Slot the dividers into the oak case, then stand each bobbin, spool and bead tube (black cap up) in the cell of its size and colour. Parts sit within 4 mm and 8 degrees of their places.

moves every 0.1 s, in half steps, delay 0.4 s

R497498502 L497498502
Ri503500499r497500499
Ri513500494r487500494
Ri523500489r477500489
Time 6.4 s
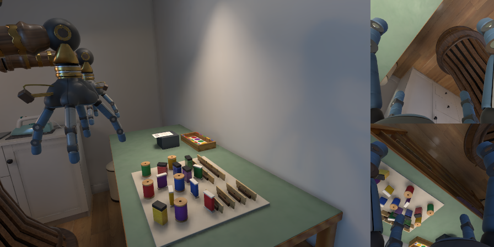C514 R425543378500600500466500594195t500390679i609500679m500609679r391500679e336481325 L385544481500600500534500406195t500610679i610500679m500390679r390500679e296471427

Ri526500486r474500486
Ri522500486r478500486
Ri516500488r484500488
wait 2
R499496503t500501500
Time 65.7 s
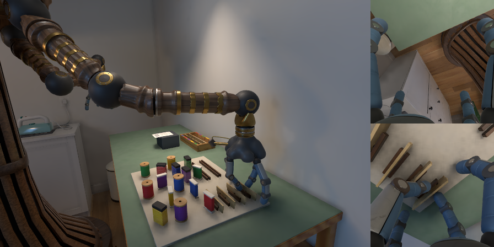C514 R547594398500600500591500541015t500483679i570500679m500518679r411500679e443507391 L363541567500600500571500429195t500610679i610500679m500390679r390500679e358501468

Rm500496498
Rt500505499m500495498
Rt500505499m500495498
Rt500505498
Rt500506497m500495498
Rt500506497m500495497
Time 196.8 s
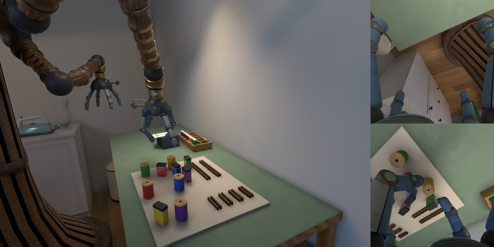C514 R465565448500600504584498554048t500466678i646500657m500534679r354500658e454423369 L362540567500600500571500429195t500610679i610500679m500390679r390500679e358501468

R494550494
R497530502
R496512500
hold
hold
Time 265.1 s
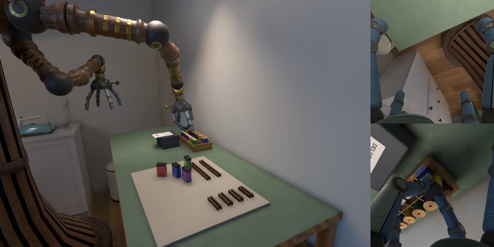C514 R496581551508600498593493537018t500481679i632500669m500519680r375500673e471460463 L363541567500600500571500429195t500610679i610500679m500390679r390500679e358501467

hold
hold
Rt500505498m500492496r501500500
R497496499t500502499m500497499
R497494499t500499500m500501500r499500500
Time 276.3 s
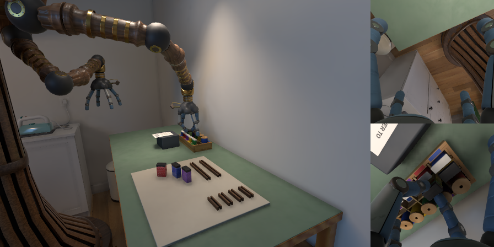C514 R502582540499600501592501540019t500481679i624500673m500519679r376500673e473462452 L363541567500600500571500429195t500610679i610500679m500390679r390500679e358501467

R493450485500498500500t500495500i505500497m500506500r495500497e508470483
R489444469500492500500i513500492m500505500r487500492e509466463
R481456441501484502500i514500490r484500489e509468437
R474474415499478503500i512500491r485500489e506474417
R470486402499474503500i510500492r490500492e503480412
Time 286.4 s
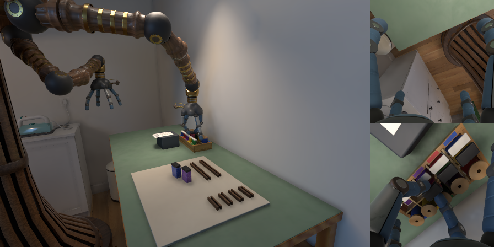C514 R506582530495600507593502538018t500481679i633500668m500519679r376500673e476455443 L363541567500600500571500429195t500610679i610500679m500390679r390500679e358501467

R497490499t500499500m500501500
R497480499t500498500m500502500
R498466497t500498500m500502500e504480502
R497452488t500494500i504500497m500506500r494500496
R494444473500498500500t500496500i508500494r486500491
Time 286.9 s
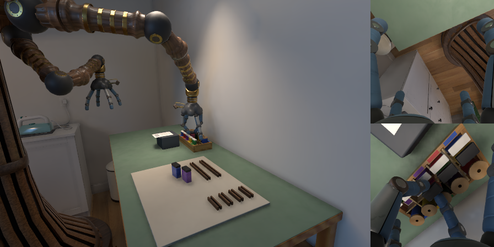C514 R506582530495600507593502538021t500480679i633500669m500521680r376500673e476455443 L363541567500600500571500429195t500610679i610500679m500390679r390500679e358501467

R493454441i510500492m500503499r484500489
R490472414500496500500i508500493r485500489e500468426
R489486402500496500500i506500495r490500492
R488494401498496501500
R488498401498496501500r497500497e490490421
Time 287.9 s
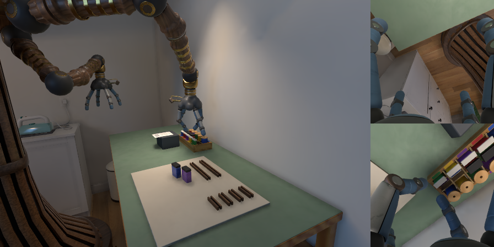C514 R504568498496600507591501542031t500475679i646500658m500526679r355500658e475439415 L363540567500600500571500429195t500610679i610500679m500390679r390500679e358501468

R488500401500496500500e471492429
R491498401500496500500e468490432
R489496402498496501500e467490438
R488498401498496501500e458510424
R488498401e448524415 Le499498498
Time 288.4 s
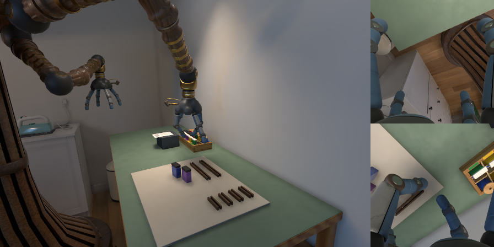C514 R501569470496600508589500545031t500475679i646500658m500526679r354500658e469434393 L363541567500600500571500429195t500610679i610500679m500390679r390500679e358501468

R488498401500498500500
R488502401499496498500
R490504404499496498500
R488522419e469516463
R492538439500498500500e481522479
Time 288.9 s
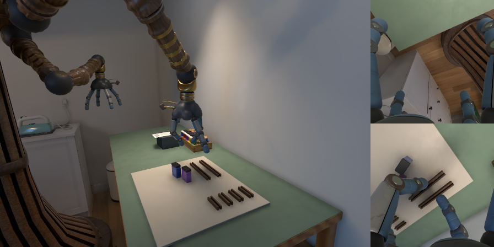C514 R499569443495600507588501548031t500475679i646500658m500526679r354500658e457434371 L362541567500600500571500429195t500610679i610500679m500390679r390500679e358500468

R496540467
R497534492
R498516501i500500499
hold
Ri501500499
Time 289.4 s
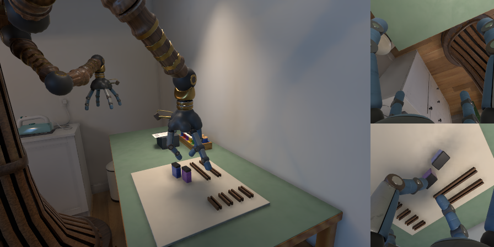C514 R497575421496600508586500551031t500475679i646500658m500526679r354500658e446436358 L362541567500600500571500429195t500610679i610500679m500390679r390500679e358501468

Ri505500496
R497500499i505500496
R498510501i503500497
R498518501
R498524501
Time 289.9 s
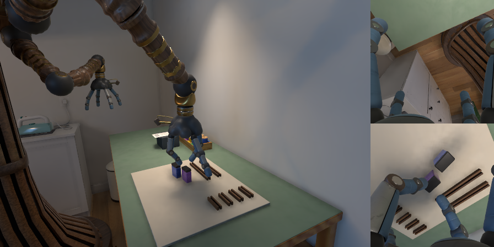C514 R497578421496600507586500551031t500475679i642500661m500526679r354500658e446439358 L363541567500600500571500429195t500610679i610500679m500390679r390500679e359501468

R498526501i503500497
R497524499
R497518499
R496510500
hold
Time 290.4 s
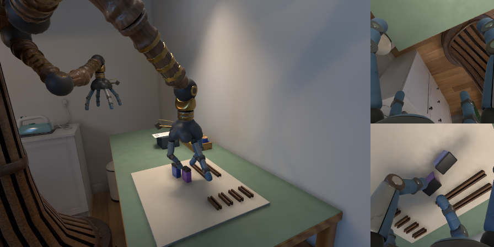C514 R498584421496600507586500551031t500475679i643500660m500526679r354500658e447444359 L363541567500600500571500429195t500610679i610500679m500390679r390500679e359501468

hold
hold
Rt500506500i502500498m500495500
hold
Rt500506500
Rt500506500m500495500
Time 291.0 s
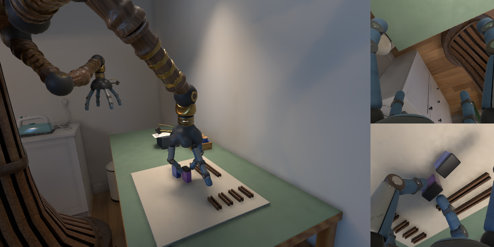C514 R498587421496600507586500551031t500475679i644500660m500526679r354500658e447446359 L363541567500600500571500429195t500610679i610500679m500390679r390500679e359501468

Rt500506500m500495500
Rt500502498m500497498
Rt500504496i500500499m500492495r503500503
Ri496500503r507500506
R497488499t500507497i495500504m500492496r507500506
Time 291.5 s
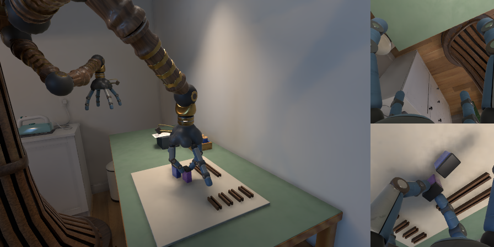C514 R498587421496600507586500551020t500482680i643500661m500521680r354500658e447446359 L363541567500600500571500429195t500610679i610500679m500390679r390500679e359501468

R497472499i496500503r508500506e500482500
R497458499r507500505e500470500 Le498496497
R497448499r507500505
R496444500i501500499r508500505
R498436501
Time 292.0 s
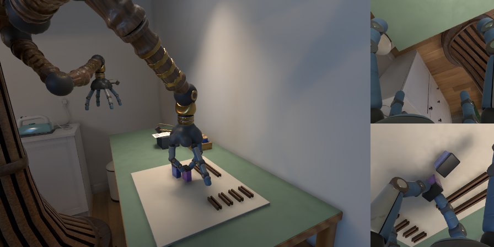C514 R498585421496600507586500551018t500482679i635500667m500520678r360500663e447446359 L363541567500600500571500429195t500610679i610500679m500390679r390500679e358501468

R499440503r506500503e496464498
R499440506r505500503e494460499
R503444527502502499500e503466508
R507454559502504499500
R514466588503504498500
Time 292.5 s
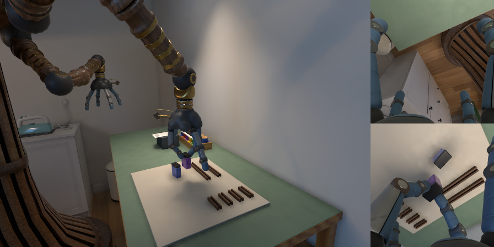C514 R498571421496600507586500551018t500482679i629500671m500520679r371500670e445435357 L363541567500600500571500429195t500610679i610500679m500390679r390500679e358501468

R516484599503504498500
R518494602503504498500e547512555
R517498603505504497500e548514560
R514498603505504497500e544522557
R514496603505506497500e542522561
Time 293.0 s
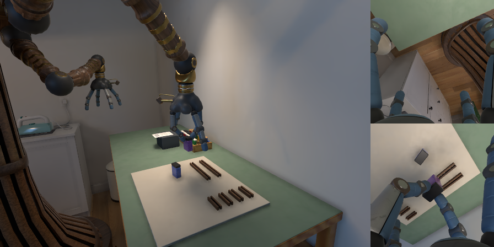C514 R500559435498600509588498548018t500482679i629500671m500520679r375500673e448427361 L363541567500600500571500429195t500610679i610500679m500390679r390500679e359501468

R516496602505506497500e541520567
R516498602505504497500e537524564
R518496602506504494500e536522570
R517498603506504494500e534522571 Le499498498
R516498602505504497500e530522573
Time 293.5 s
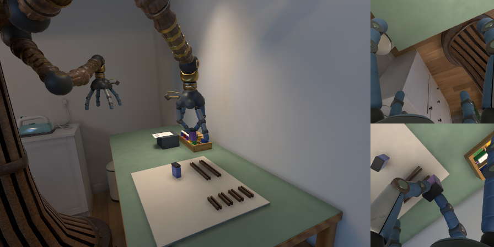C514 R506559464500599513590494544018t500482679i629500671m500520679r375500673e461431378 L362541567500600500571500429195t500610679i610500679m500390679r390500679e358501468

R516498602505506497500
R512516592505504497500
R512532573505504497500
R507542548
R500540519e505534526
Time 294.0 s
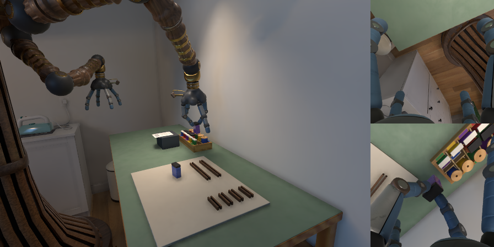C514 R512560496504598517592490539018t500482679i629500671m500520679r375500673e472437401 L362541567500600500571500429195t500610679i610500679m500390679r390500679e358502468

R497528502e503522515
R496510498
hold
R497496499501500497500
R497498499
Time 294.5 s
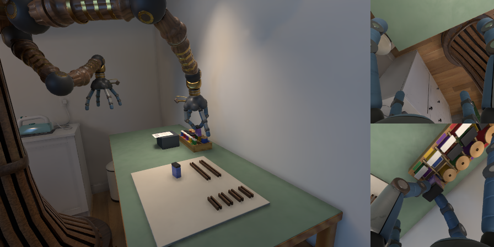C514 R514569507505598519592488537018t500482679i629500671m500520679r375500673e474445411 L363540567500600500571500429195t500610679i610500679m500390679r390500679e358501468

hold
R497502499501500502500
R497510499502500503500
R499520498502500503500
R499528498
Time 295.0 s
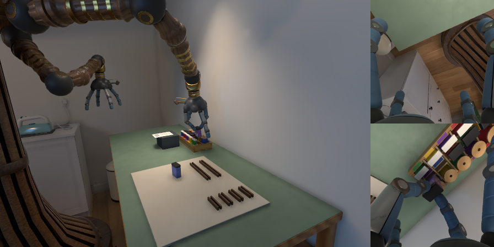C514 R514570507506598519592487537018t500482679i629500671m500520679r375500673e474446411 L363541567500600500571500429195t500610679i610500679m500390679r390500679e358501468

R497530499
R496524500e500520512
R496514498e501512509
R495508496e499510503
R494504494e499510503
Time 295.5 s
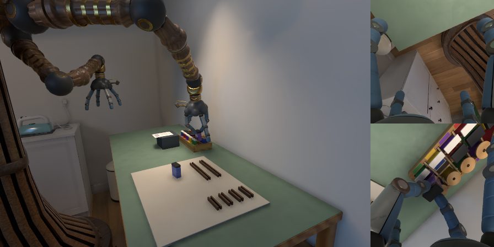C514 R514576507503598521592489537018t500482679i629500671m500520679r375500673e474451411 L363541567500600500571500429195t500610679i610500679m500390679r390500679e358501468

R494504494
R496504498498500501500
R499506503495500503500
R503504508492500505500
R507504510487500509500
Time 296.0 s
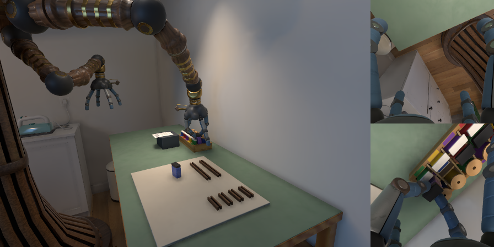C514 R513580506504598521592489537018t500482679i629500671m500520679r375500673e474453412 L363540567500600500571500429195t500610679i610500679m500390679r390500679e358501468

R505502511486500511500
R503502508489500509500
R500500504493500504500
hold
hold
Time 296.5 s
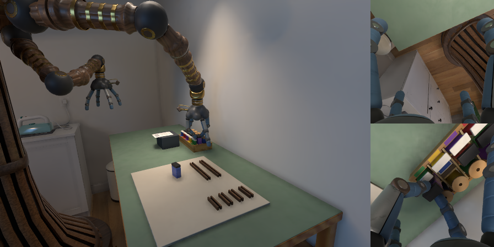C514 R515582507498599513593497538018t500482679i629500671m500520679r375500673e475455418 L363541567500600500571500429195t500610679i610500679m500390679r390500679e358501468

hold
hold
Rt500503499i503500498m500496498
R497496499t500499500i501500500m500499500
R497494499m500501500
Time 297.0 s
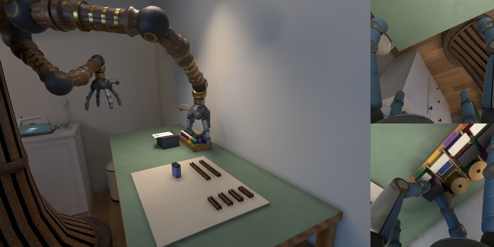C514 R515582508494599509593502538018t500483679i629500671m500521679r375500673e475457424 L363541567500600500571500429195t500610679i610500679m500390679r390500679e358501468

R497490499t500498500m500502500
R497478499t500498499i499500501m500502499
R496464498t500497500i500500501m500503500e502478496
R491450487500498500500t500494500i507500495m500504500r491500495e503464486
R485444469500496500500t500495500i510500492m500502500r485500490
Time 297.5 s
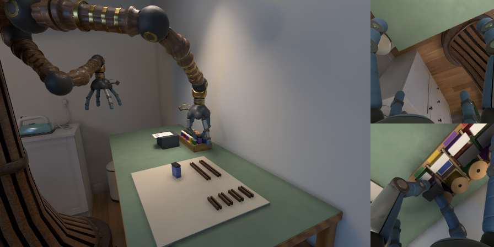C514 R515581508494599509593502537022t500481679i629500671m500522679r375500673e475457423 L363541567500600500571500429195t500610679i610500679m500390679r390500679e358501468

R474456438500496500500i507500495m500501500r485500489
R465472413500494500500i513500490r489500491e486472419
R462486401500492500500r492500493e481472419
R461496399500492500500r494500495
R460498402500492500500
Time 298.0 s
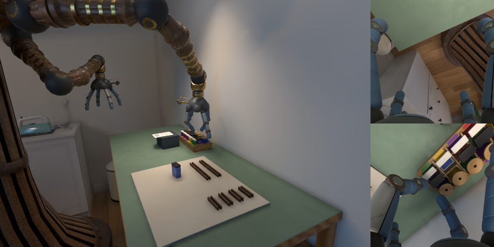C514 R513571503495599509592501539031t500475679i632500669m500525679r365500667e475448418 L363541567500600500571500429195t500610679i610500679m500390679r390500679e358501468

R458502401498492501500i504500496e471488421
R462496401498492501500i504500496e467480426 Le504500500
R462496401500494500500i504500496e463478428
R461498399500494500500i503500497
R461498399497492499500
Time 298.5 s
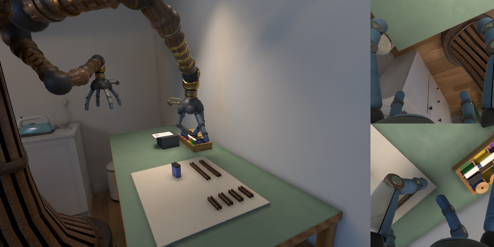C514 R502569473495600508589500546031t500474679i643500661m500526679r354500658e467439390 L362541567500600500571500429195t500610679i610500679m500390679r390500679e358500468

R459500400497492499500
R462506403500494500500i503500497e453488438
R466522415500494500500
R472536435498494501500i503500497
R484542465i503500497
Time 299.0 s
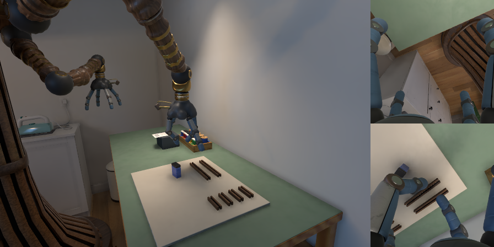C514 R492568445496600507585500553031t500474679i641500662m500526679r354500658e455433368 L363540567500600500571500429195t500610679i610500679m500390679r390500679e358501468

R495536489i503500497
R497520499i507500494
hold
Ri507500494
hold
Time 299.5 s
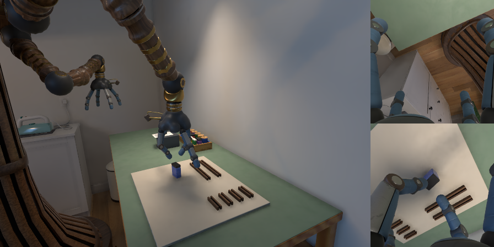C514 R487577430495600507583500556031t500474679i639500664m500526679r354500658e448436360 L362540567500600500571500429195t500610679i610500679m500390679r390500679e359501468

R497500499
R498510501
R498518501e507516507
R498524501e508516509
R497524499
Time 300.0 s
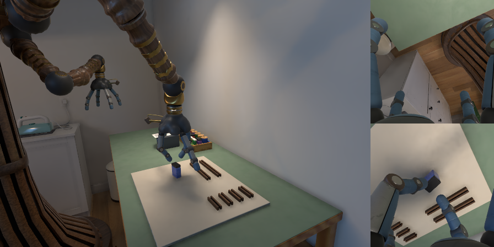C514 R487579430495600507583500556031t500474679i646500658m500526679r354500658e449438360 L362541567500600500571500429195t500610679i610500679m500390679r390500679e358501468

R496522500
R497518499
R497510499
hold
hold
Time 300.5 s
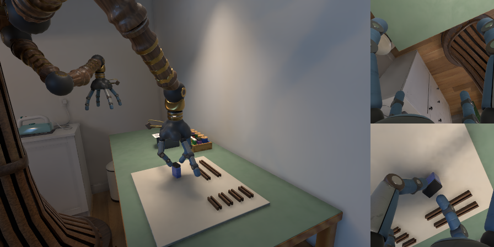C514 R487585430495600507583500556031t500474679i646500658m500526679r354500658e450441362 L363541567500600500571500429195t500610679i610500679m500390679r390500679e359501468

Rt500503500m500497500
Rt500505500m500495500
Rt500505500
Rt500505500m500495500
Rt500505500m500495500
Rt500505500m500494500
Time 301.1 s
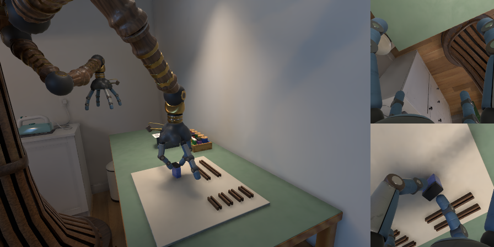C514 R487587430495600507583500556027t500477679i646500658m500524679r354500658e450444362 L363541567500600500571500429195t500610679i610500679m500390679r390500679e359501468

Rt500502498i499500500m500496497r501500501
Rt500504497i496500503m500492495r506500505
R497496499i493500506r508500506
R498480501t500507497i492500506m500491496r508500506
R498464501i492500506m500492497r508500506
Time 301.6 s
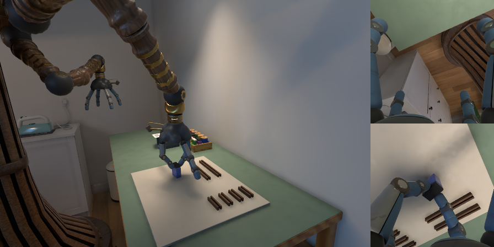C514 R487587430495600507583500556019t500481680i646500658m500520680r354500658e450444362 L363541567500600500571500429195t500610679i610500679m500390679r390500679e359501468

R496450500i492500506r507500505
R497442499i492500505r507500505e493460493
R497438499i492500505m500491496r508500505e495454496
R498440501500502500500i493500504r507500504 Le499500498
R499440506i494500503r507500504
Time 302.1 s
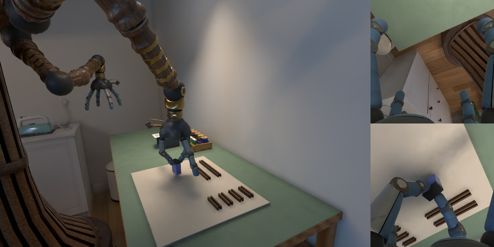C514 R487582430495600507583500556018t500481679i636500665m500520679r364500665e450441361 L363541567500600500571500429195t500610679i610500679m500390679r390500679e359501468

R501440516
R509446547501502497500e517470522
R516462580500504496500e540482551
R522478600500506496500e553500568
R523492606500508496500
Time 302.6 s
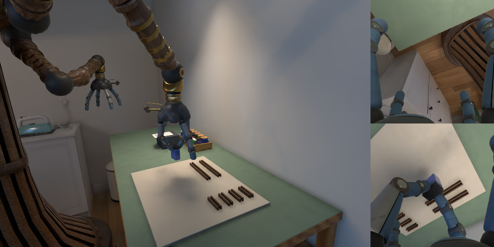C514 R487565431496600507584500555018t500482679i625500672m500520680r375500672e447429359 L363541567500600500571500429195t500610679i610500679m500390679r390500679e358501468

R525496605500506496500
R521498603500506496500e551520579
R521496603500508493500
R522496605500506493500
R522498605501506494500e539522582
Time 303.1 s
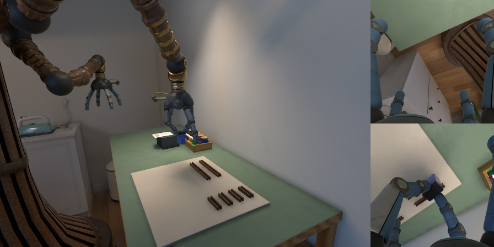C514 R494559458500600506586497550018t500482679i624500672m500520680r376500673e460426377 L363541567500600500571500429195t500610679i610500679m500390679r390500679e358501468

R522498605501506494500e536518589
R522496605500506493500
R522496605500506493500
R522500605500508493500e522528590
R522506600501508494500i500500501m501490495e518524595
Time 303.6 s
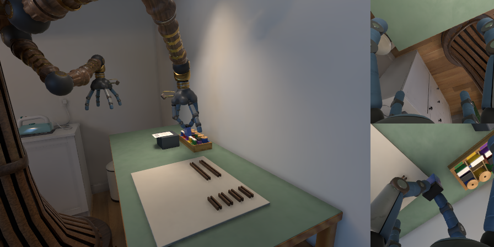C514 R500559484504600506589494545018t500482679i624500672m500520680r376500673e469430395 L363540567500600500571500429195t500610679i610500679m500390679r390500679e358501468

R519524585501506494500
R513540565
R506544534
R500538507502500496500
R497520495
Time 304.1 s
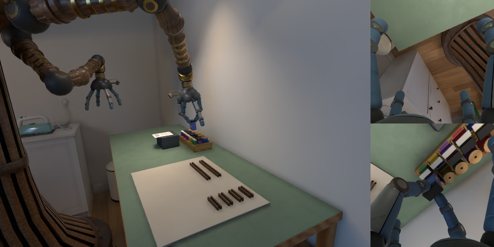C514 R507560513509599505592490538018t500482679i624500673m500520680r376500673e476435420 L363541567500600500571500429195t500610679i610500679m500390679r390500679e358501468

hold
R497496499
R497498502
hold
hold
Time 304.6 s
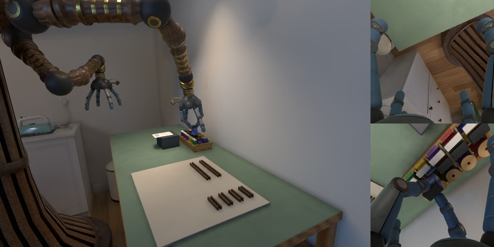C514 R509570519511599506592487538018t500482679i624500673m500520680r376500673e477444429 L363540567500600500571500429195t500610679i610500679m500390679r390500679e358501467

R496510500499502498500
R493526500500504496500e500518514
R493534500m499490495e500524519
R496534498e499524513
R496522500
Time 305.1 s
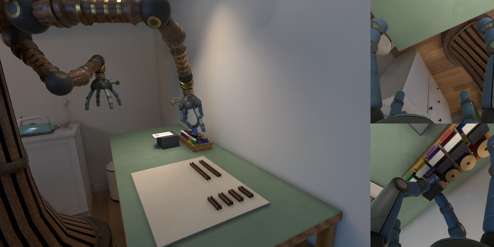C514 R509570519512599506592487538018t500482679i624500673m500520680r376500673e477445429 L363541567500600500571500429195t500610679i610500679m500390679r390500679e358501468

R492508503
R491504501
R491504501
R497504499499500503500
R503506498500500507500
